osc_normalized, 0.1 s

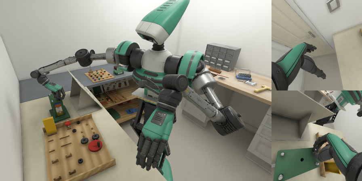R 299 -620 1029, 0 1 -100, -56 83 0, 17, tips 14 32 124, 25 64 125, 6 63 125, -10 40 63, -21 39 57. L 495 226 1234, 0 0 -100, -100 0 0, 96, tips 15 12 123, 21 -106 124, 4 -106 125, -13 -107 122, -28 -104 102. Base. Camera 809 369 1631, -74 -47 -48, -55 84 2

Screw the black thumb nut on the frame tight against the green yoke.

[-0.003, 0.002, 0.002, 0.001, 0.001, -0.027, 0.96, 0.000, 0.000, 0.000, 0.000, 0.000, 0.000, 0.000, 0.000, 0.000, 0.000, 0.000, -0.006, 0.000, 0.000, 0.000, 0.000, 0.000, 0.000, 0.000, 0.000, 0.000, -1.00, 0.000, 0.000, 0.000, 0.000, 0.000, 0.000, 0.000, 0.000, 0.000, 0.000, 0.000, 0.000, 0.000, 0.000, 0.000, 0.000, 0.000, 0.000]
